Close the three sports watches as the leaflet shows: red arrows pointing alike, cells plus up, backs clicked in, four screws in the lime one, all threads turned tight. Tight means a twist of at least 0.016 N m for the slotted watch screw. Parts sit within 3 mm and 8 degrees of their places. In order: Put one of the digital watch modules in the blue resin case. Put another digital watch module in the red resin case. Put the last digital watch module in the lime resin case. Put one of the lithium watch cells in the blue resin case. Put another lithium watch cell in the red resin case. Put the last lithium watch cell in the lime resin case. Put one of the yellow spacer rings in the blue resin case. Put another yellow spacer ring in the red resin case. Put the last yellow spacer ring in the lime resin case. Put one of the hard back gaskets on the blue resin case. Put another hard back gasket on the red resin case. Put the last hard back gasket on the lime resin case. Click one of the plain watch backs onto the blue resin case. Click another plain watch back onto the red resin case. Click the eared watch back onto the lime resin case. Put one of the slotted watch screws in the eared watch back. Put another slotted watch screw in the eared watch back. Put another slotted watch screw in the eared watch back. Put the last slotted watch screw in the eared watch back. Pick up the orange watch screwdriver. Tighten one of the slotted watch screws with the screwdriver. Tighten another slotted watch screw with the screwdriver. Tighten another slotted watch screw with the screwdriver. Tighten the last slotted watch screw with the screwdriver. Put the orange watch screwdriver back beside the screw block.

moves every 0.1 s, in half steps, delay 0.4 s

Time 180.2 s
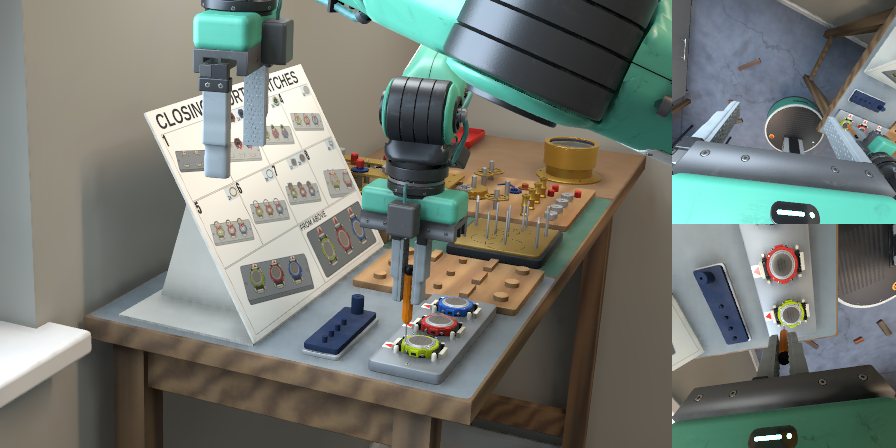C517 R524613549500600501582500442012e555537633 L480559490500600500518500598110e532517414

R502494501500414500500e501504503
R502498501500396500500
R502500501500394500500
R502500501500394500500
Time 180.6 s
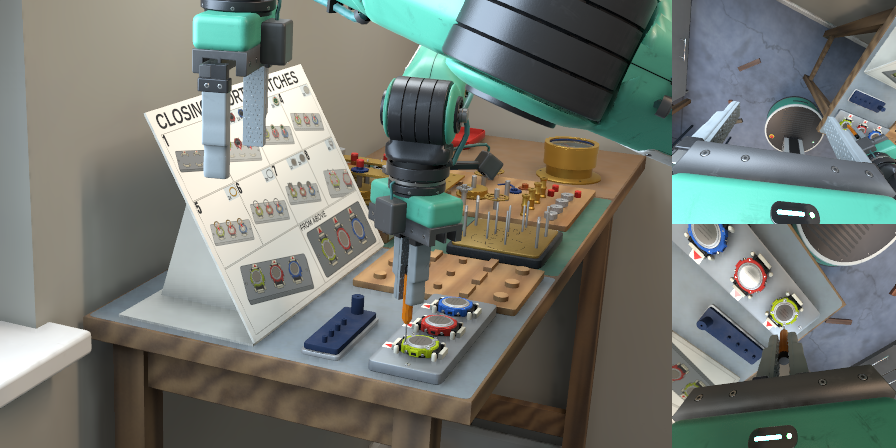C517 R524612549499600500562501421012e555536633 L479559490500600500518500598110e532517414

R501498503500394500500e501506503
R502498501500394500500
R500498500500394500500
R500498500500394500500
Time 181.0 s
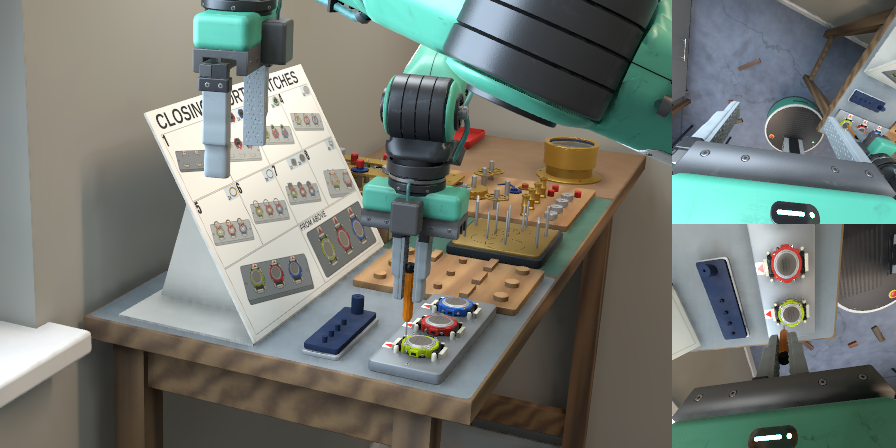C517 R524612549500600500600500496012e555539634 L479559490500600500518500598110e532517414

R502498501500392500500e498506499
R502498501502392501500
R503498499502394501500
R503500499500394500500
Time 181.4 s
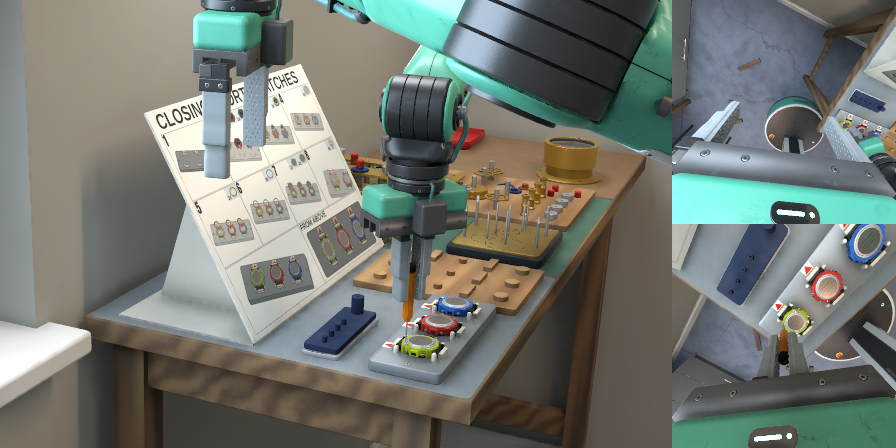C517 R524612549500600500580500561012e556540634 L480559490500600500518500598110e532517414

R501498498500394500500
R500498500500394500500e498506499
R503498499500400500500
R503498499500436500500
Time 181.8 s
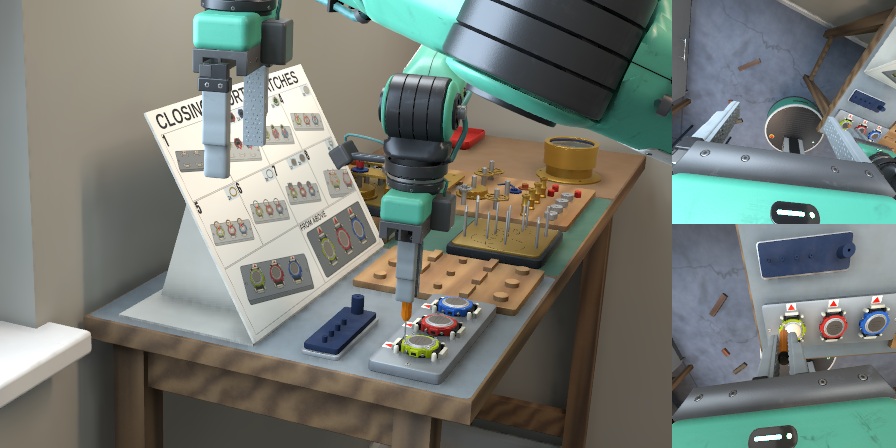C517 R524612549500600500512500599012e555541634 L479559490500600500518500598110e532517414

hold
hold
hold
R503502502
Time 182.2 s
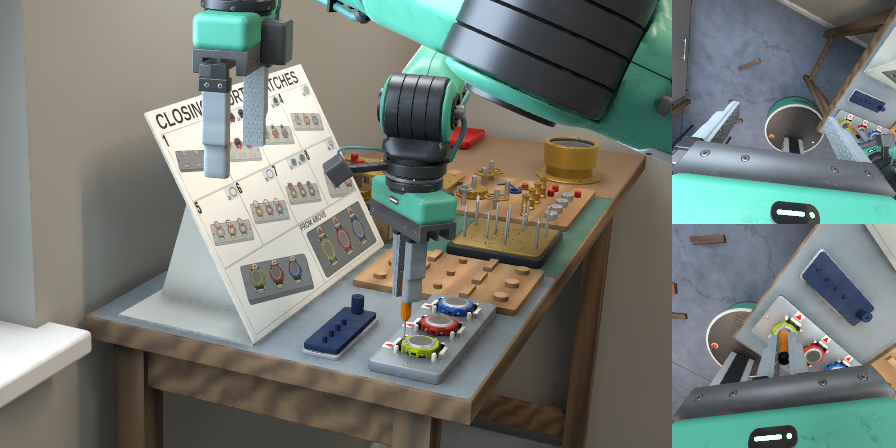C517 R524612549500600500442500581012e555542634 L479559490500600500518500598110e532517414

R503504502
R504504498
R505502496
R504502498500498500500
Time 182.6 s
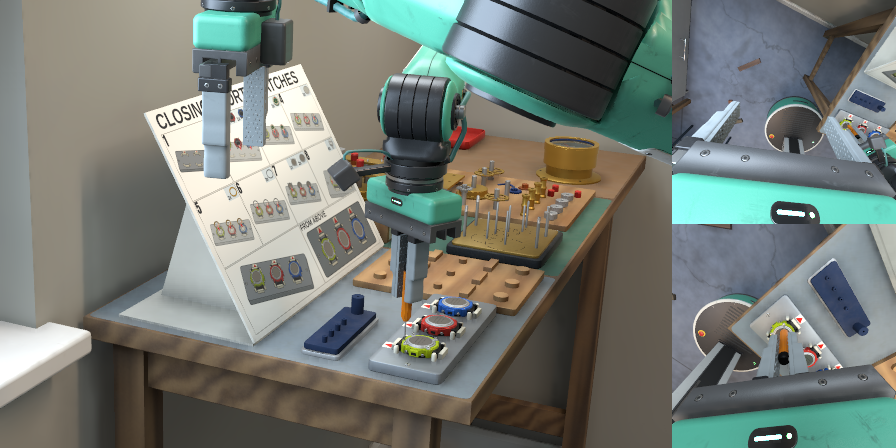C517 R524612549500600500439500579012e555543634 L479559490500600500518500598110e532517414

R502502501
hold
hold
hold
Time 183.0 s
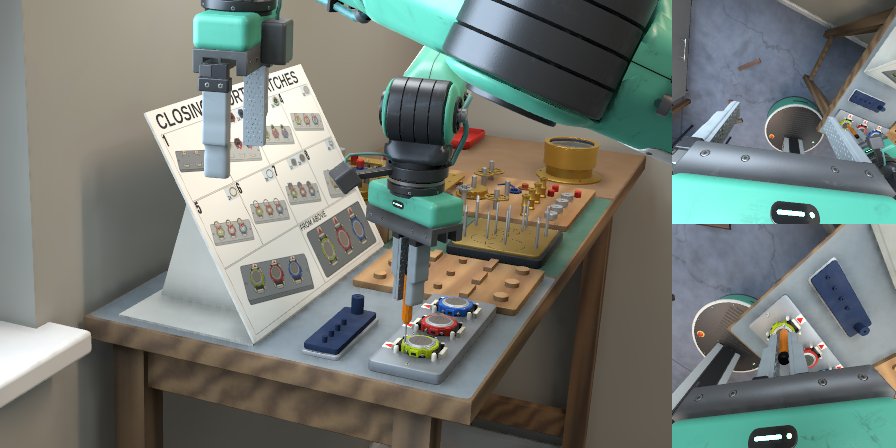C517 R524613548499600501439499579012e555543634 L479559490500600500518500598110e532517414

R502502501500546500500
R502502501500592500500e499492497
R502502501500608500500
R503502502500608500500
R504502501500610500500
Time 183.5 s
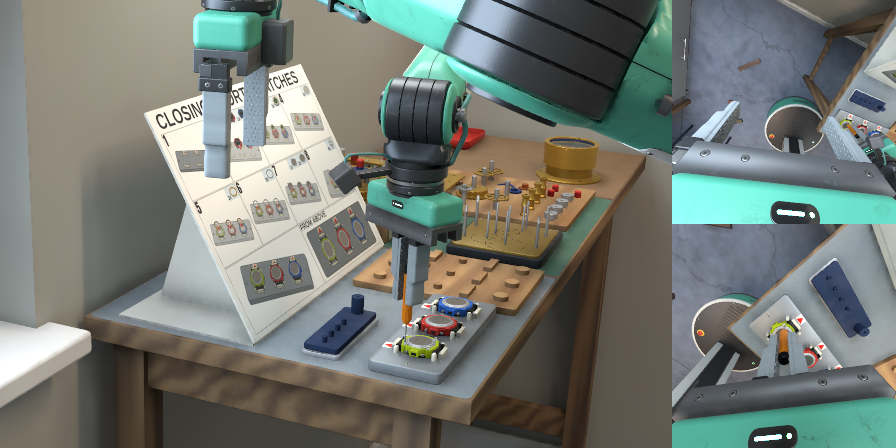C517 R524613549500600500441500581012e555543634 L480559490500600500518500598110e532517414

R504502501500610500500
R504502501500610500500e498496496
R504502501498610499500
R504502501498610499500
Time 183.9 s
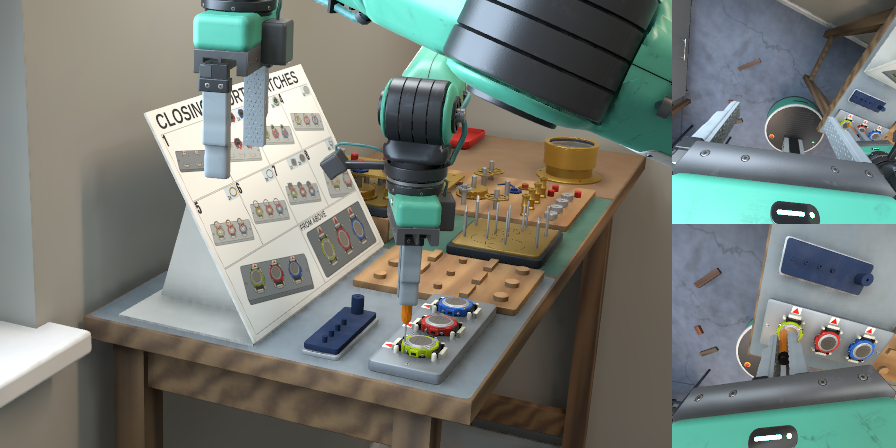C517 R524613549500600500516500599012e555541634 L479559490500600500518500598110e532517414

R504502501500610500500e500496500
R504502501500610500500
R504502501500610500500
R504502501500610500500e497494493
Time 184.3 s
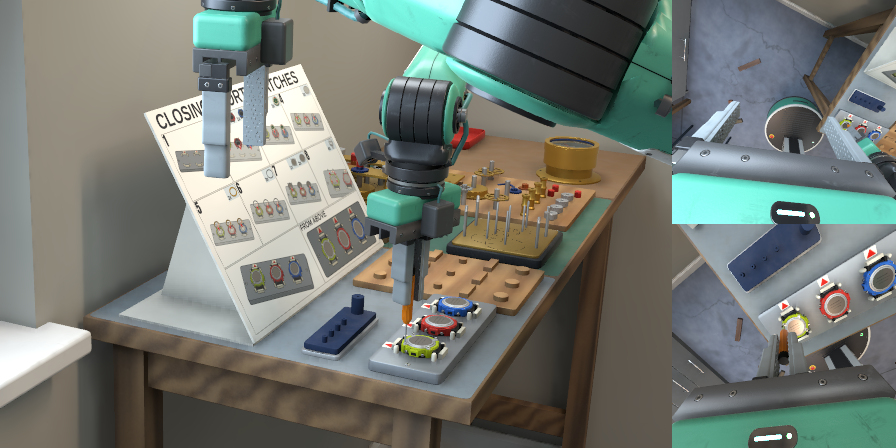C517 R524613549500600500583500556012e555540634 L480559490500600500518500598110e532517414

R503502499500610500500
R503502499498610499500
R503502499498600499500e500496500
R504498501500560500500
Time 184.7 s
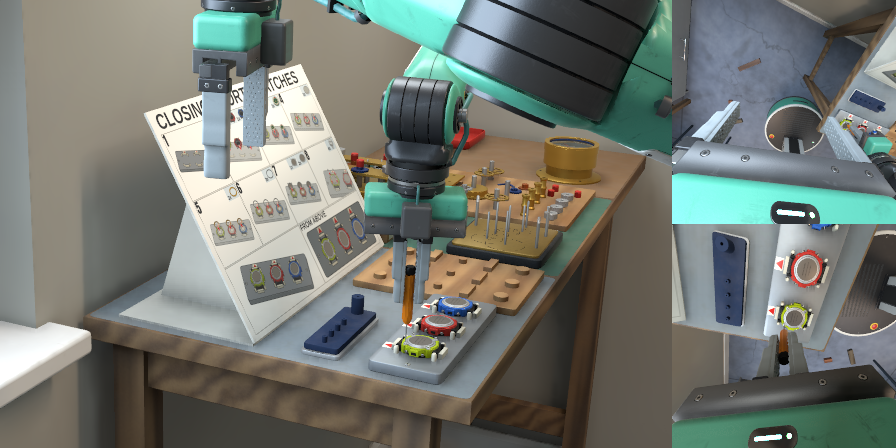C517 R524613549499600501595501469012e555539633 L479559490500600500518500598110e532517414

R504494501500506500500
R503492499500452500500
R502494501500414500500
R502498501500398500500
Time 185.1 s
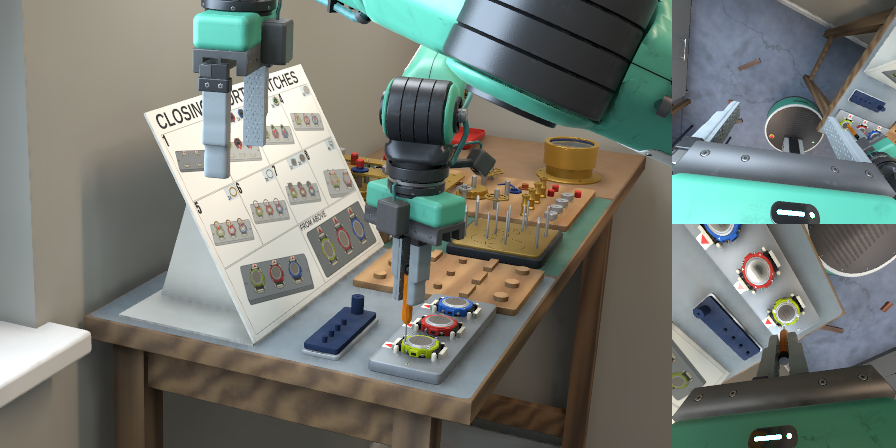C517 R524613549500600500557500418012e555537633 L479559490500600500518500598110e532517414

R502500501500394500500e498508499
R500498500500394500500
R500498500500394500500
R502498501500394500500
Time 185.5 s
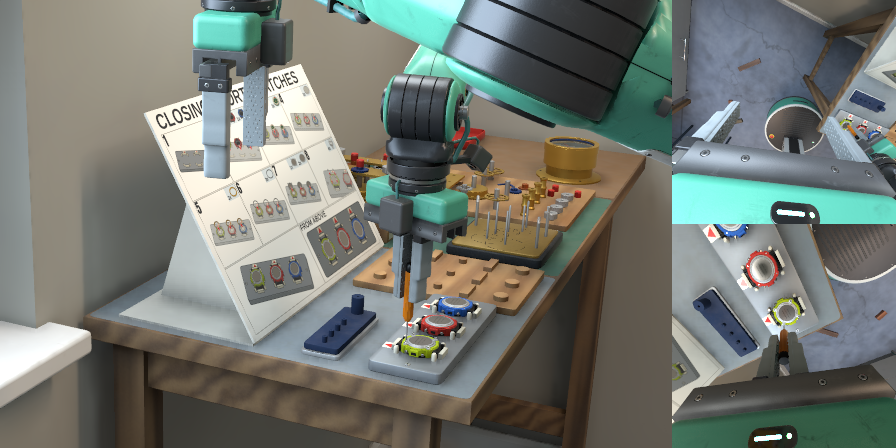C517 R524612549500600501586501448012e555538634 L480559490500600500518500598110e532517414

R502500501500392500500e498508499
R502498501500392500500
R500498500500394500500
R502498501500394500500
